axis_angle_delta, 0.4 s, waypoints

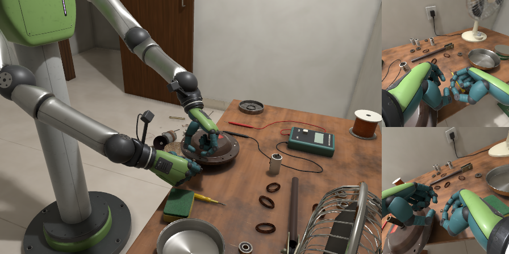R 736 -52 791, 9 85 -52, 99 -15 -8, 0, tips 18 38 106, 19 52 108, 6 45 64, -10 42 57, -22 41 53. L 739 -40 815, 4 -52 -85, -100 -7 0, 9, tips 17 -30 106, 18 -64 107, 6 -44 74, -10 -40 66, -21 -39 60. Camera 1103 -649 1318, -47 73 -50, 84 54 1

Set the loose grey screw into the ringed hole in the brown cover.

right position: 0.0 0.0 0.0; gripper: 0.1; thumb: 0.1 0.4 -0.2; index: 0.0 -0.3 -0.1; middle: 0.0 0.0 0.0; ring: 0.0 0.0 0.0; little: 0.0 0.0 0.0
left position: -0.2 -1.1 -2.0; rotation: -0.95 0.30 -0.11 3.1; gripper: 0.8; thumb: 0.0 -0.1 0.0; index: 0.0 0.1 0.0; middle: 0.0 0.1 0.0; ring: 0.0 0.0 0.0; little: 0.0 0.1 0.0
